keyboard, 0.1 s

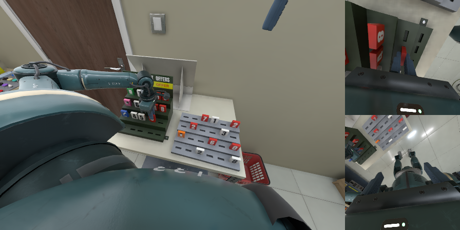R 158 18 126, 0 100 0, 80 0 -60, 110. L -109 452 414, 1 100 -1, -24 0 -97, 11. Base. Head 37 47. Camera 557, 0 73 68, 100 0 0

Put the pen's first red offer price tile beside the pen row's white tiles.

L> f3 x11
